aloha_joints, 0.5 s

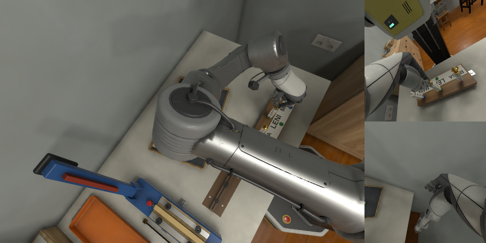R joints 108 49 -65 87 -100 92 -118, 623 -41 461, 0 0 -100, 100 0 0, 104, tips 9 -10 133, 25 112 135, 7 113 135, -11 113 131. L joints 94 50 -104 111 -46 61 78, 382 71 153, 0 1 -100, 93 38 1, 0, tips 17 -43 135, 18 -55 135, 7 -47 74, -11 -45 66. Torso joints 707. Camera 331 442 778, 34 -12 -93, -63 -77 -13
[1.633, 0.867, -1.821, 1.943, -0.802, 1.072, 1.370, 0.00, 0.017, -0.043, 0.135, 0.018, -0.055, 0.135, 0.007, -0.047, 0.074, -0.011, -0.045, 0.066, 1.879, 0.848, -1.128, 1.524, -1.745, 1.610, -2.067, 1.00, 0.009, -0.010, 0.133, 0.025, 0.112, 0.135, 0.007, 0.113, 0.135, -0.011, 0.113, 0.131, 0.707]

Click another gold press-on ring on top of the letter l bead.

[1.630, 0.865, -1.824, 1.943, -0.807, 1.069, 1.371, 0.00, 0.016, -0.047, 0.133, 0.019, -0.050, 0.133, 0.007, -0.047, 0.074, -0.011, -0.045, 0.066, 1.879, 0.848, -1.127, 1.525, -1.745, 1.610, -2.067, 1.00, 0.009, -0.010, 0.133, 0.025, 0.112, 0.135, 0.007, 0.113, 0.135, -0.011, 0.113, 0.131, 0.707]
